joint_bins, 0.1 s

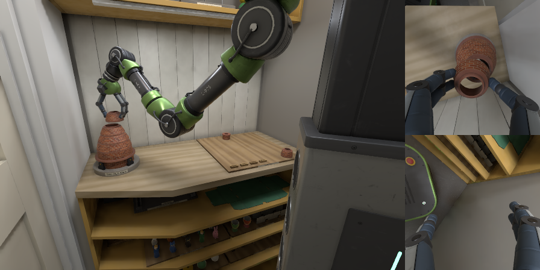R joints -25 -26 122 11 -105 26, 310 -107 738, 45 8 -89, 89 -4 45, 126, tips 0 -75 146, 12 74 147, -12 74 147. L joints 80 42 94 -18 -98 -160, 153 827 1064, 0 0 -100, -32 95 0, 56, tips 0 36 145, 12 -37 146, -12 -38 146. Torso joints 585. Base. Camera -437 160 1239, 87 37 -32, 39 -92 0

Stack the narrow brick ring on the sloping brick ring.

128 128 128 128 128 128 255 128 128 128 128 128 128 128 128 128 129 127 126 129 131 128 83 128 128 128 128 128 128 128 128 128 128 128 128 128
